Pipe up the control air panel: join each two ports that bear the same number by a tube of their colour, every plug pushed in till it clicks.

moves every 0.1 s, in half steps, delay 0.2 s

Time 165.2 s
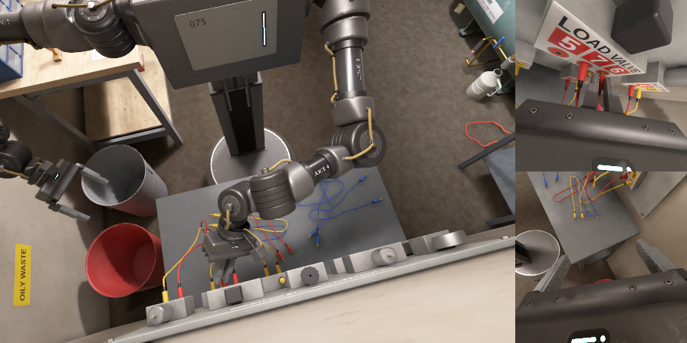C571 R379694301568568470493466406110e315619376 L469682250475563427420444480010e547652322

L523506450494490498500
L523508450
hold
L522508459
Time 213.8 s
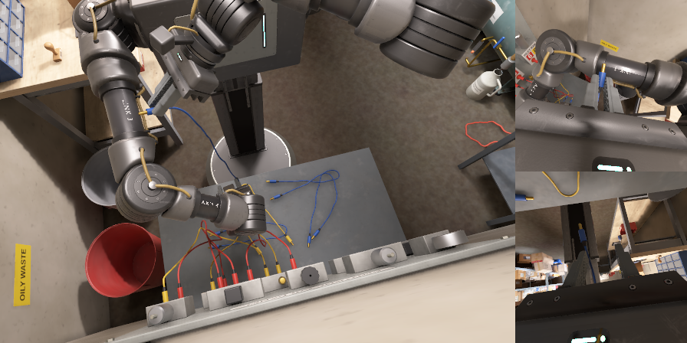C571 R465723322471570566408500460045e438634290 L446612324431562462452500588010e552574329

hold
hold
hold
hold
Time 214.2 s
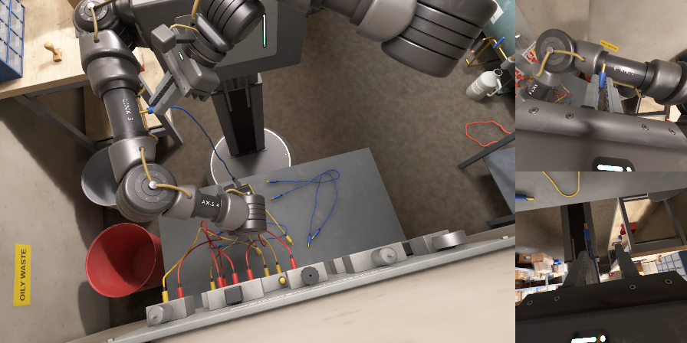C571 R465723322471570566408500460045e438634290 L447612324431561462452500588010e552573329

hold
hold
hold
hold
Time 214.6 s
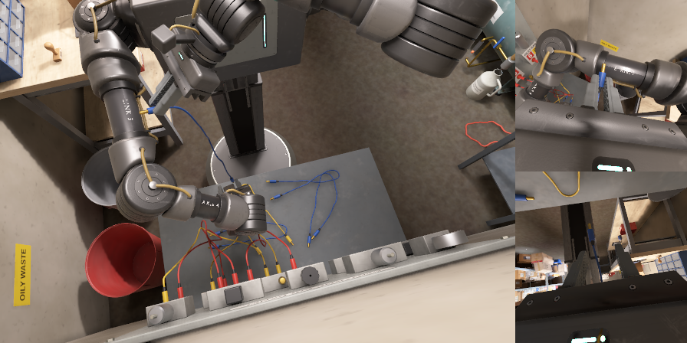C571 R465723322471570566408500460045e438634290 L447612324431561462452500588010e552573329

hold
hold
hold
hold
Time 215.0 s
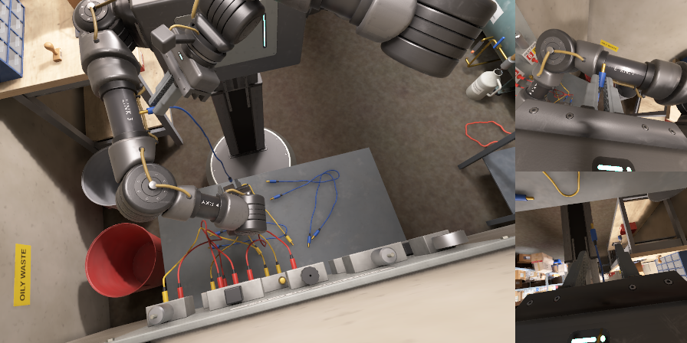C571 R465723322471570566408500460045e438634290 L447612324431561462452500588010e552573329

hold
hold
hold
hold
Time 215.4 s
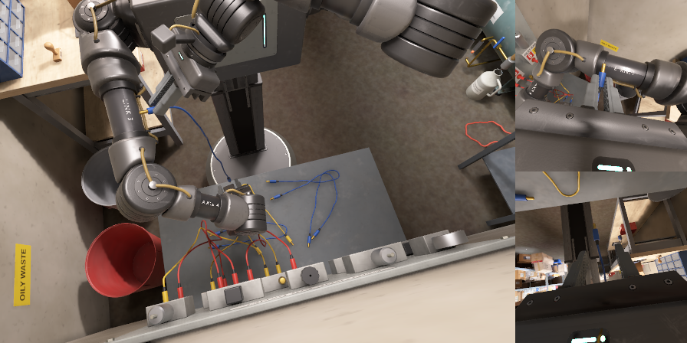C571 R465723322471570566408500460045e438634290 L447612324431561462452500588010e552573329

hold
hold
hold
hold
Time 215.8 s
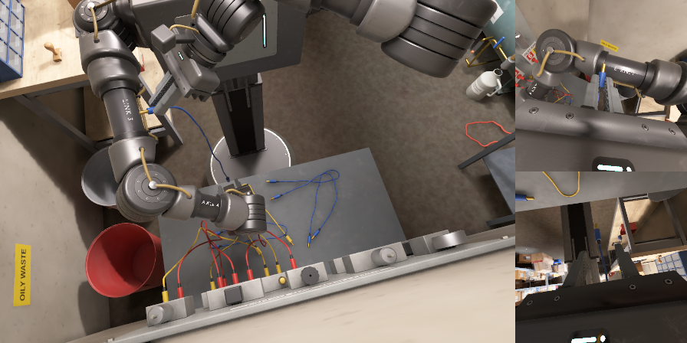C571 R465723322471570566408500460045e438634290 L447612324431561462452500588010e552573329

hold
hold
hold
hold
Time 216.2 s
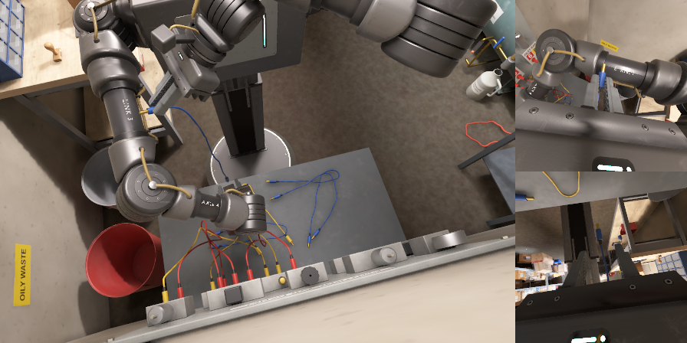C571 R465723322471570566408500460045e438634290 L447612324431561462452500588010e552573329

hold
hold
hold
hold
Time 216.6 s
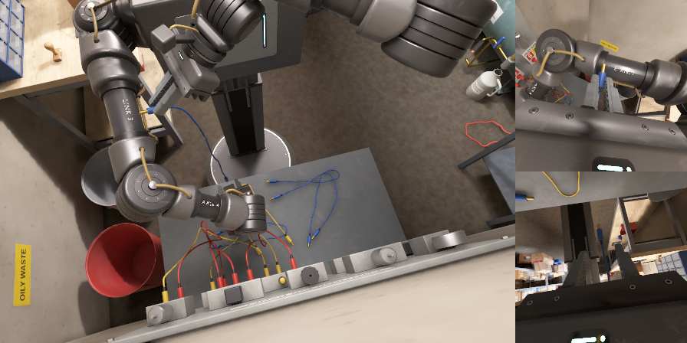C571 R465723322471570566408500460045e438634290 L447612324431561462452500588010e552573329

hold
hold
hold
hold
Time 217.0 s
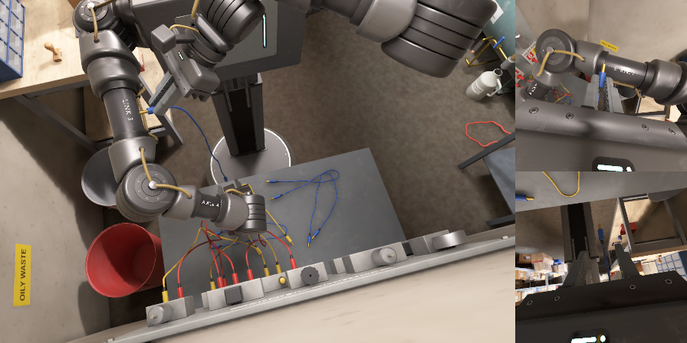C571 R465723322471570566408500460045e438634290 L447612324431561462452500588010e552573329

R492522512
R485544523
R479556536
R480550537
R483540534
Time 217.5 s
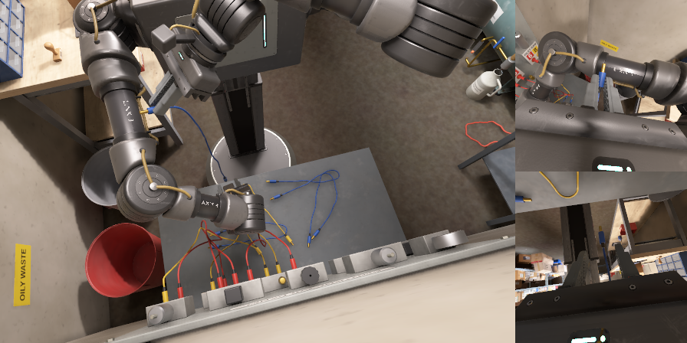C571 R464727324471570566408500460045e437637290 L447612324431561462452500588010e552573329

R489528524500500500500
R496514514
hold
hold
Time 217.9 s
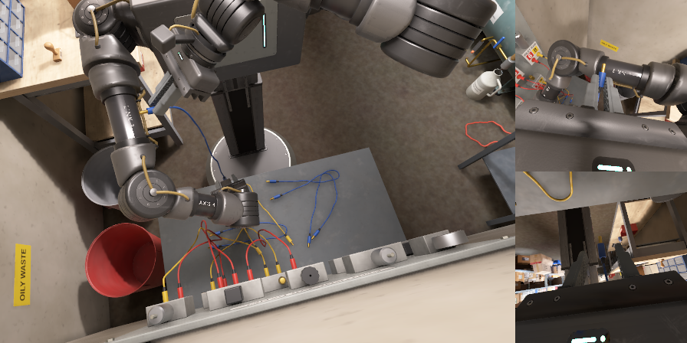C571 R461735330471570566408500460045e435644291 L447612324431561462452500588010e552573329

R500500500500500500460
R500500500500500500460
R499500502500500500460
R499500502500500500460
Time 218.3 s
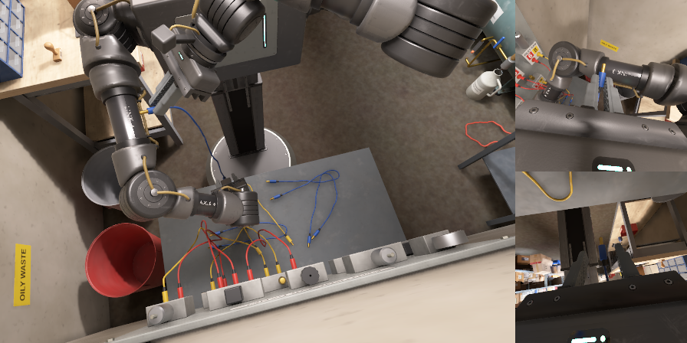C571 R461736331471569566408500460045e435645291 L447612324431561462452500588010e552573329

hold
hold
R501498498 L504500501502498501500
R504496493506498499500 L529504495506494502500
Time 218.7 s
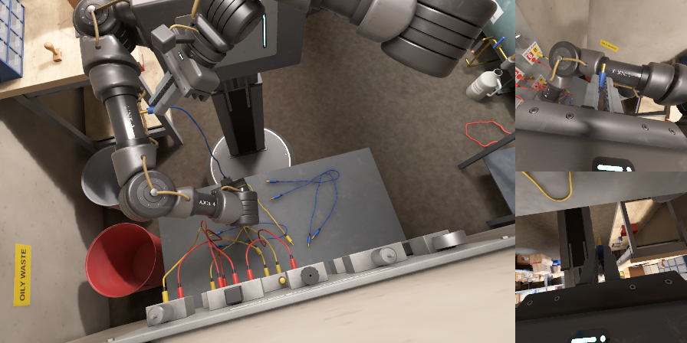C571 R460736331471569566408500460010e434645291 L447612324431561462452500588010e552573329

R508492488512498496500 L559508490512490503500
R513490484516498494500 L591512485517484504500
R518488480517500492500 L609514483520482506500
R520488480515498491500 L620516480520480506500
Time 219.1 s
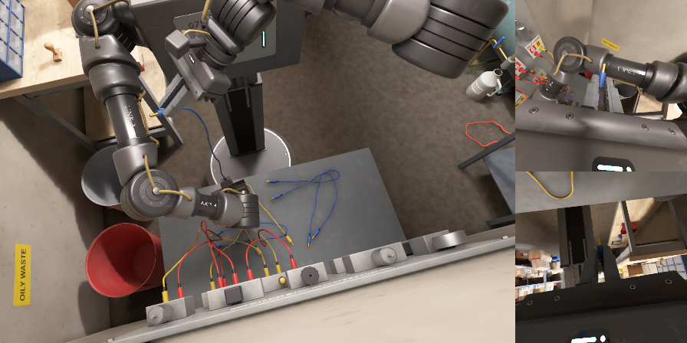C571 R461735329472567569409504459010e436645292 L453613323432562462448495585010e557575329

R520488480512498489500 L617518481520480506500
R519490479508498488500 L617520481520480506500
R519492479503498485500 L615522481518482505500
R520494480496498483500 L617524478519482503500
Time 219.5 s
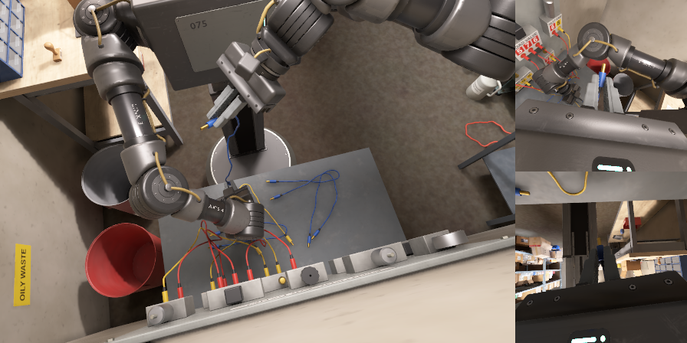C571 R465733325475562575410514459010e440644293 L476616319434565462438482576010e577582334

R522498481489498481500 L617526478516482501500
R521502483481500478500 L610526478514484500500
R521506485475502476500e441480476 L601528480511486498500e571534560
R520506487470504476500 L587528483509486497500
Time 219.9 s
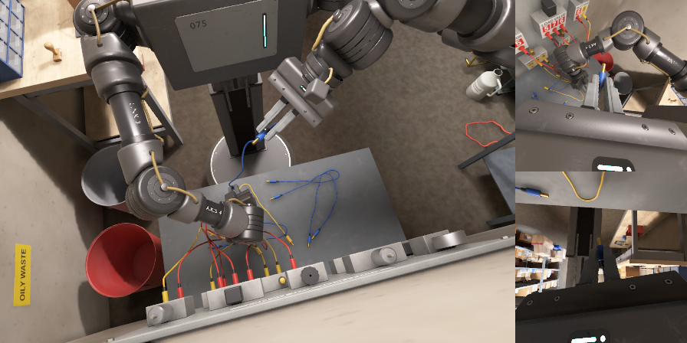C571 R469732321481567572412522457010e440642292 L498621314437568462430472566010e597592343

R519506489468506477500 L577530484508488495500
R523504486466506478500 L569536485505488496500
R529502485466506478500 L569548485507486497500
R535498482469506478500 L569562485506482499500
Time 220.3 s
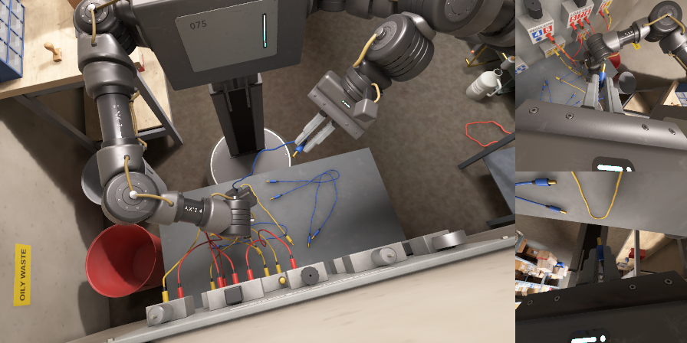C571 R473733319494582557415526454010e428639288 L515626311441571461424470558010e609598354

R538496482469506478500 L571572486507480500500
R543492478469506478500 L568586487506478502500
R546488477469506478500 L564596489508476503500
R548484474473506480500 L559604490507476504500
